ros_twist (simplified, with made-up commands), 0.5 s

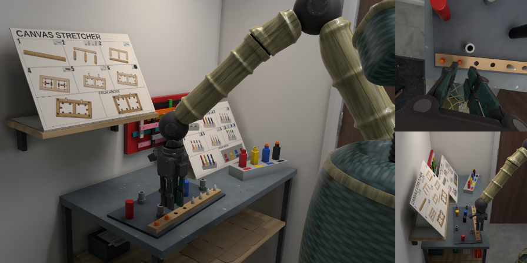R 616 85 889, -1 -1 -100, 5 -100 1, 24. Base. Camera -167 715 1368, 71 -65 -25, -66 -75 5

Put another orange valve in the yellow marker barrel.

twist: {linear: {x: -0.002, y: 0.016, z: -0.040}, angular: {x: 0.00, y: 0.00, z: 0.02}}
gripper: {position: 0.024}
cmd_vel: {linear: {x: 0.000, y: 0.000}, angular: {z: 0.000}}
